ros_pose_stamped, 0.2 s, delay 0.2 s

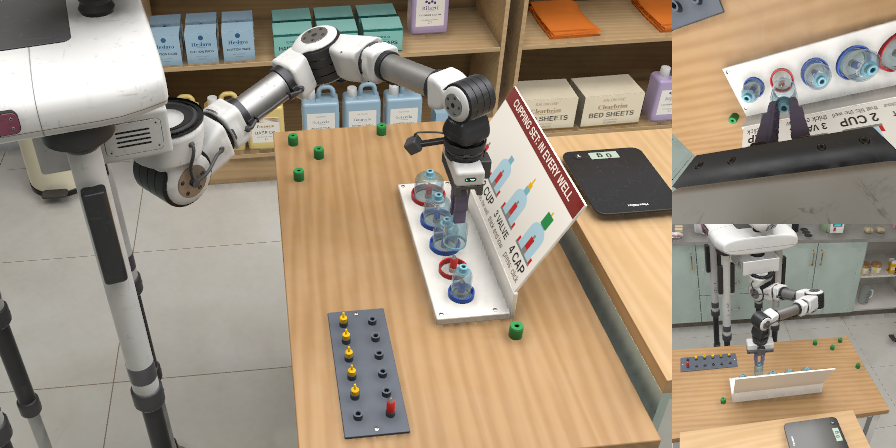R 700 -190 147, -1 0 -100, 22 98 0, 15. Base. Camera 163 -1193 991, 24 76 -61, 95 -31 -2
pose: {position: {x: 0.7004, y: -0.1902, z: 0.1474}, orientation: {x: -0.111, y: -0.994, z: 0.002, w: 0.002}}
gripper: {position: 0.0152}
base: {forward: 0.0000, left: 0.0000, turn_left: 0.000}

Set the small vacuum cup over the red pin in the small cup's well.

pose: {position: {x: 0.6985, y: -0.1959, z: 0.1354}, orientation: {x: -0.110, y: -0.994, z: 0.003, w: 0.000}}
gripper: {position: 0.0104}
